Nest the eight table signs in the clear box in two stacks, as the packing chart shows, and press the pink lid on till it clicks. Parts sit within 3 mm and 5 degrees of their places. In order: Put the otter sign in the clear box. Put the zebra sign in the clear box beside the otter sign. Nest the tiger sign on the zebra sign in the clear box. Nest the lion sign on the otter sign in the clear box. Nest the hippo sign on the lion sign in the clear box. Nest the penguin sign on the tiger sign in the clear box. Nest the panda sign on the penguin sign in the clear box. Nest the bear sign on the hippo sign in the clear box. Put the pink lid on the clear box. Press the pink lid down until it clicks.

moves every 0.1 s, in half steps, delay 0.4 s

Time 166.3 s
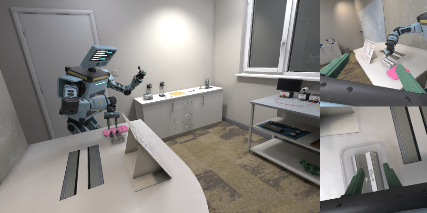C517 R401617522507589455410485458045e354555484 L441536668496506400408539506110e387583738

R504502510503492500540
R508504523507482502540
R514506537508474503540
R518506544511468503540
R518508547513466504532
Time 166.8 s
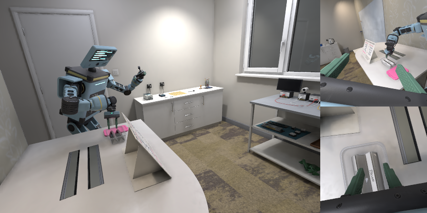C517 R401617522507589455410485458045e355555484 L441536668496506400408539506110e387583738

R516508548514466506500
R516506548513466507500e518496507
R516506548513464507500
R516506546511464506500
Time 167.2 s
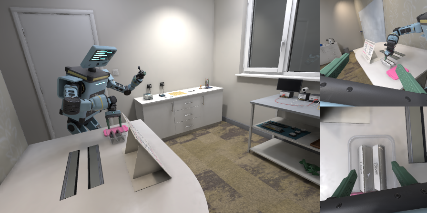C517 R404618529513592462420487441089e357556485 L441536668496506400408539506110e387583738

R515506547511466509500
R515506547511466509500
R515506547511466509500
R513508548510466510500
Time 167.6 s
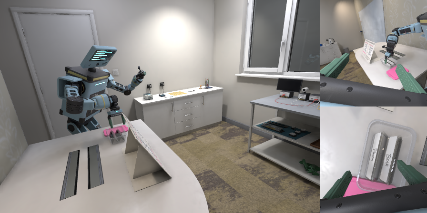C517 R407619538516595473437489424107e361556487 L441536668496506400408539506110e387583738

R513506548508466511500
R513506548508464511500e534498523
R513506545508464511500
R513506545505466511500
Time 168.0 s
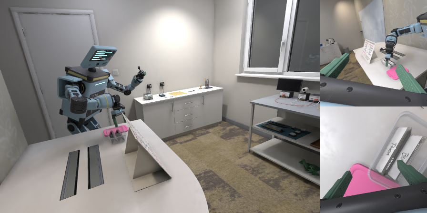C517 R411621550515598487463493407107e365557491 L441536668496506400408539506110e387583738

R513504545505468511500
R509504538504474510500
R507504527503480509500
R503502514501488504500
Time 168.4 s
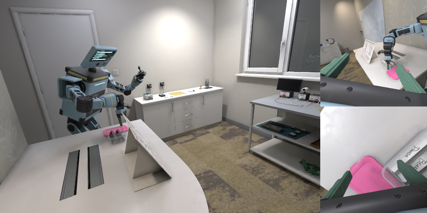C517 R414622561508600496490497401107e373557496 L441536668496506400408539506110e387583738

hold
hold
hold
R504516501
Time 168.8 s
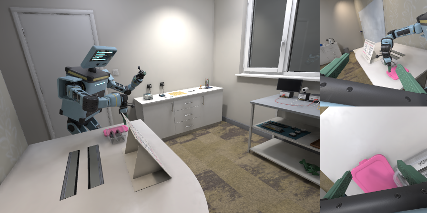C517 R416623569500600500511500401107e379559502 L441536668496506400408539506110e387583738

R506532503
R507544504
R506548503500502500500
R504550501
